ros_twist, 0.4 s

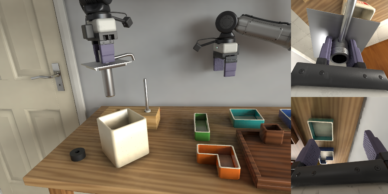R 321 -125 183, 0 0 -100, 83 -56 0, 94. L 422 309 289, 0 0 -100, -100 2 0, 32. Base. Camera -122 543 361, 78 -53 -33, -58 -81 -8

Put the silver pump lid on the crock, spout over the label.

right_twist: {linear: {x: 0.000, y: 0.000, z: 0.000}, angular: {x: 0.00, y: 0.00, z: 0.00}}
right_gripper: {position: 0.094}
left_twist: {linear: {x: -0.131, y: 0.011, z: -0.191}, angular: {x: 0.01, y: -0.01, z: -0.02}}
left_gripper: {position: 0.020}
cmd_vel: {linear: {x: 0.000, y: 0.000}, angular: {z: 0.000}}
